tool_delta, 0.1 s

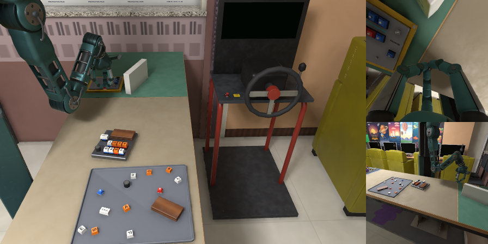R -366 619 1158, 0 100 -1, 5 -1 -100, 5, tips 0 -5 151, 11 7 152, -12 7 152. Base. Camera 1495, 0 58 81, 100 -1 0

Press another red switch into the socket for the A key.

R489431499502500499495t500501500i495497498m505497497 B500500500
